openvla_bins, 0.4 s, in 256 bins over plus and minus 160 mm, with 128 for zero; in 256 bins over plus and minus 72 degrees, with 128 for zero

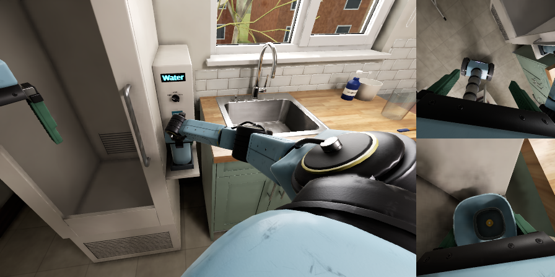R -131 24 869, -8 32 94, 99 -7 11, 90. L -287 24 262, 0 79 61, 60 -49 63, 110. Camera 1464, 0 -79 -61

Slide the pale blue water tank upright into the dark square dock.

128 134 133 128 128 128 186 128 128 128 128 128 128 255
